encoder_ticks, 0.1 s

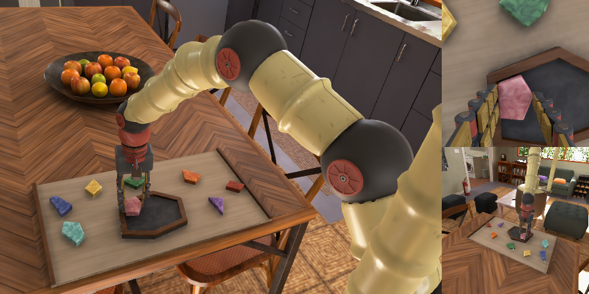R joints -28 41 24 73 0 43 27, 635 324 62, 0 0 -100, 2 -100 0, 46. Torso joints 229. Camera -160 404 842, 76 -29 -58, -27 -95 13
1728,2509,2316,2873,2050,2535,2356,46,229

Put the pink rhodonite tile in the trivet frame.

1728,2512,2318,2873,2050,2531,2356,40,229
